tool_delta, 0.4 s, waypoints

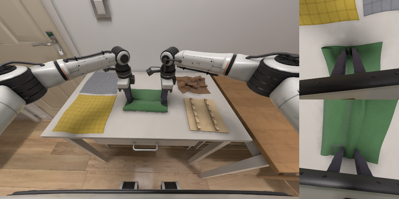R 81 442 399, 0 100 0, 2 0 100, 34. L -120 442 405, 0 100 0, 2 0 100, 18. Base. Head 0 48. Camera 1259, 0 74 67, 100 0 0

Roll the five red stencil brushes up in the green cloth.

R500500500500500500489 L500500500500500501488 B500500500
